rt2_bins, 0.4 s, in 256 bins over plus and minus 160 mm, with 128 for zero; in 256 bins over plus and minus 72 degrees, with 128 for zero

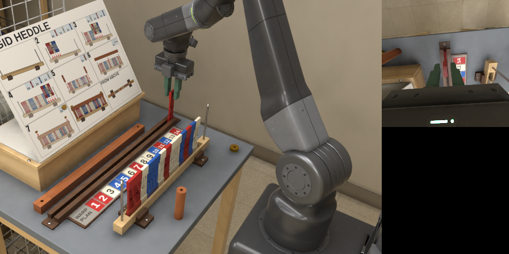R 556 -243 117, 0 0 -100, -100 1 0, 22. Base. Camera -11 744 801, 36 -73 -58, -86 -50 9

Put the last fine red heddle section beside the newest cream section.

0 128 128 128 128 128 128 255 128 128 128
